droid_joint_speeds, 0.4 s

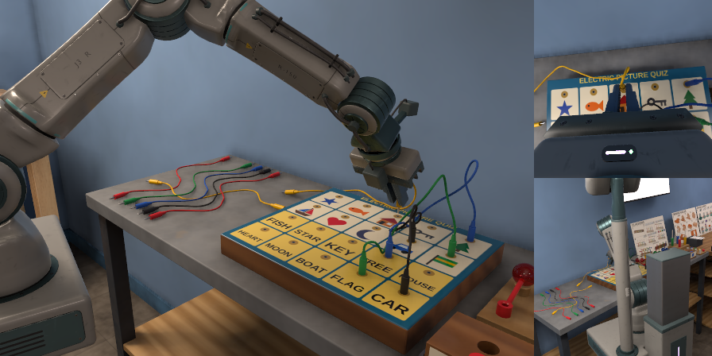R joints 1 44 -37 87 71 48 -84, 702 -215 903, 55 14 -82, 23 -97 -1, 9. Torso joints 437. Base. Camera 96 -759 1222, 48 81 -34, 86 -51 0

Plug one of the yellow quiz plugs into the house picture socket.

[0.02, 0.03, 0.03, 0.01, 0.03, -0.03, -0.04, 1.00, 0.000, 0.000, 0.000, 0.000]
